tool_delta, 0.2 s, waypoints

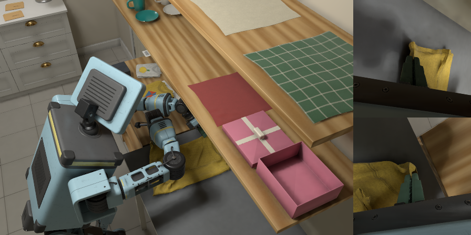R -145 1371 1195, -4 99 11, -14 -12 98, 2. L 120 1397 1259, 55 77 -33, 25 -52 -81, 2. Base. Camera 1449, -2 71 71, 100 2 0

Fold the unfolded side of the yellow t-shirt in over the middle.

R498487480495501494498 L502511498503501501498
